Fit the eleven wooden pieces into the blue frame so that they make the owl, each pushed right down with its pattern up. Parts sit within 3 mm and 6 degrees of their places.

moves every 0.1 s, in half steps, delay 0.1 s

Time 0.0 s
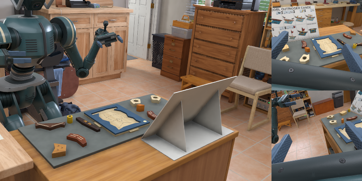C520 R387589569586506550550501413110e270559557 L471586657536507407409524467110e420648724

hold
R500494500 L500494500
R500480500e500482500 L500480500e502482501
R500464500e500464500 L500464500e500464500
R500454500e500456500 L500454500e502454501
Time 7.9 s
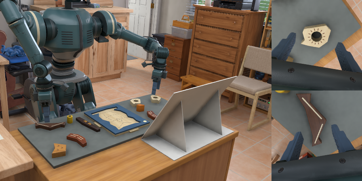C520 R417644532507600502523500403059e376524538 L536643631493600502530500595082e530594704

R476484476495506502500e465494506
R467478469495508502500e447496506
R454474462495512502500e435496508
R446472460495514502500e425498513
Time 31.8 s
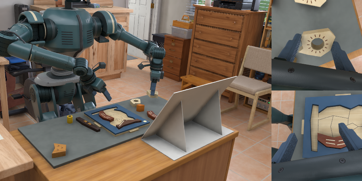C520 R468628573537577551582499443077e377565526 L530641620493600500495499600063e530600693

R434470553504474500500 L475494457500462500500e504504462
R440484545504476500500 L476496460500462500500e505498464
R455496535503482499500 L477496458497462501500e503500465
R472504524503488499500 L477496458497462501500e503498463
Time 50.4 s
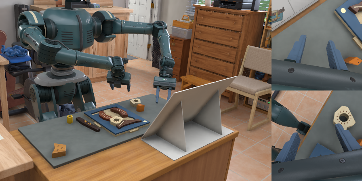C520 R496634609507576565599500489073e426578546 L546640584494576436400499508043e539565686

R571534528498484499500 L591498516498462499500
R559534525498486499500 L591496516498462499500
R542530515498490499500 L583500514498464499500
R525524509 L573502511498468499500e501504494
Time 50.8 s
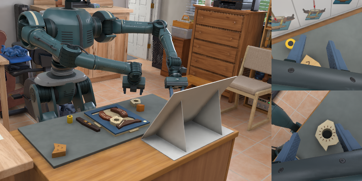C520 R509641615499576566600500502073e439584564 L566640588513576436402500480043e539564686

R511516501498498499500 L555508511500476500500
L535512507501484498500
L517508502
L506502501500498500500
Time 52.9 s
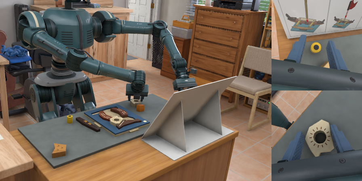C520 R511650617498575566600500503054e440589568 L577642590523576439407500464043e539565685

R500500500500500500490
R500500500500500500490
R500500500500500500490
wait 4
R499480497500502500500
R499458493500504500500
R500450479500516500500
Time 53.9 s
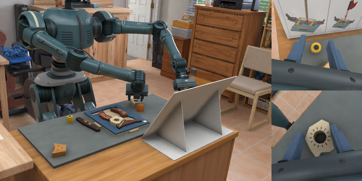C520 R511647616499575566600500502054e439586565 L577642590523576439407500464043e539565685

R497454467500528500500e467464438
R495466454500534500500
R494480452500536500500
R495490450500538500500
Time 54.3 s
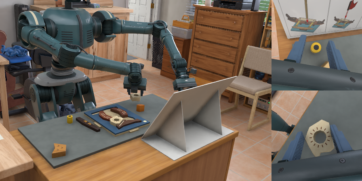C520 R510638609512575564598500482054e431580552 L577642590523576439407500464043e539565685

R495494450500538500500
R495496450501538498500
R495498450501538498500
R495496450500538500500
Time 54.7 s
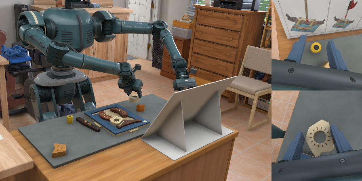C520 R509637598531575559589499454054e421577542 L577642590523576439407500464043e539565685

R495498450500538500500
R497500451500538500500
R495500450500538500500e474462482
R496500448500538500500e481454485 Le500500500
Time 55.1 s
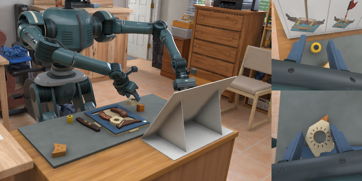C520 R509637587546575548572499431054e415570537 L577642590523576439407500464043e539564685

R496502448500538500500
R495504450499538502500
R496500448497538501500
R494504452500534500500
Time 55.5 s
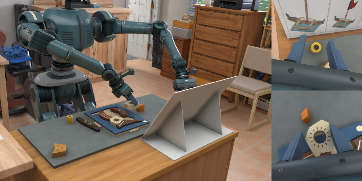C520 R508637575558575532550499413054e413558537 L577642590523576439407500464043e539565685

R496504457500532500500e523432526
R495504463499528502500e518450521
R494504468499526502500e493496496
R496506469500524500500e474534477
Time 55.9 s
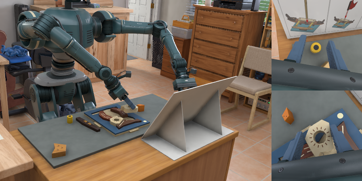C520 R507638567563575519530499405054e415550539 L577642590523576439407500464043e539565685

R498506470501522498500e474540477
R499506477501518498500e477530483
R500504487e487518491
R500502496500504500500e499510497
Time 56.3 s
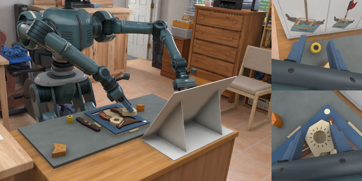C520 R506639561566575510515499401054e410557535 L577642590523576439407500464043e539565685

R501500498
hold
hold
R501504503
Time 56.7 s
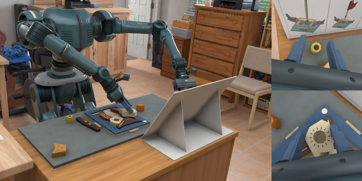C520 R506640561566575509515499401054e410557535 L577642590523576439407500464043e539565685

R500510504502498501500
R500512504
R501512503
R500518500
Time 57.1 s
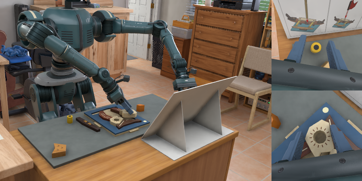C520 R506642561565575510515500401054e411558535 L577642590523576439407500464043e539565685

R500522500
R500524500
R500524500
R500522500
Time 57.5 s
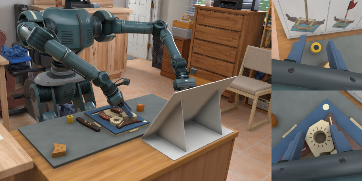C520 R506646561565575510515500401054e411563535 L577642590523576439407500464043e539565685

R500516500
R498510499
R498504499
hold
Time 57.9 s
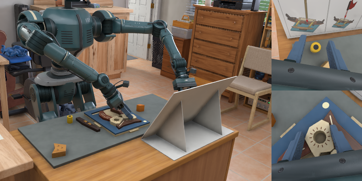C520 R506647561566575510515500401054e411564535 L577642590523576439407500464043e539565685

hold
R500502500 L497512496
L494526495
L495534497
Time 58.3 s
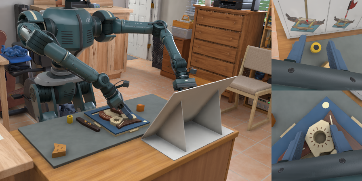C520 R506647561566575510515500401054e411564535 L576644589523576439407500464043e539566683

L498530499
L500522500
L500512500e500514500
L500506500
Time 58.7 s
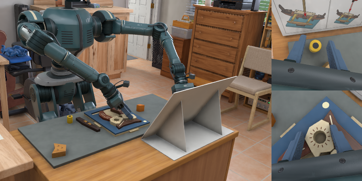C520 R506647561565575510515500401054e411564535 L576650589523576439407500464043e539568682

hold
hold
R500502500500500500511 L501500498500500500460
L501500498500500500460
